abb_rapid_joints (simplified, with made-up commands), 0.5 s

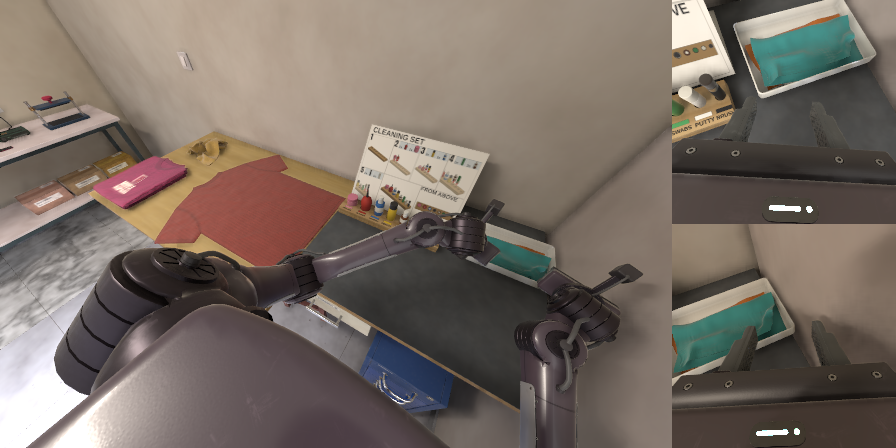R joints 12 5 -16 102 35 -52 -6, 654 -235 154, 84 -22 -50, -25 -97 0, 60. L joints 34 9 -38 92 -30 -68 -125, 630 -24 150, 67 -21 -71, -31 -95 0, 60. Torso joints 815. Base. Head 38 48. Camera 118 48 644, 52 41 -75, 62 -79 0
T_ROB_R: MoveAbsJ [11.8,4.9,-15.7,101.8,34.7,-52.5,-6.3], v10, fine, tool0;
T_ROB_R: g_MoveTo 60.4;
T_ROB_L: MoveAbsJ [34.0,9.4,-37.9,92.2,-30.2,-68.1,-124.8], v10, fine, tool0;
T_ROB_L: g_MoveTo 59.8;
Set_torso [814.6];
Set_base [0.0,0.0,0.0];
Set_head [38.2,48.2];

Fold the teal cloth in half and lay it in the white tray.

Stop;
